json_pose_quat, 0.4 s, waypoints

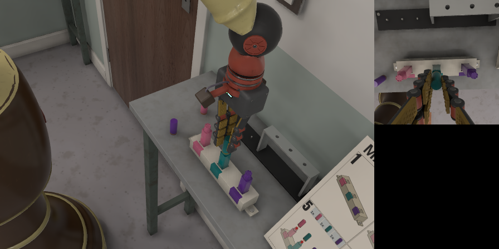R 477 -420 129, 0 0 -100, -6 -100 0, 17. Base. Camera 92 -730 729, 43 50 -76, 81 -59 7
{"arm": {"position": [0.477, -0.420, 0.129], "rotation": [0.000, 1.000, -0.028, 0.001], "gripper": 0.017}, "base": [0.000, 0.000, 0.000]}

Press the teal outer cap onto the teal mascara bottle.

{"arm": {"position": [0.475, -0.418, 0.115], "rotation": [0.001, 1.000, -0.028, 0.001], "gripper": 0.010}}
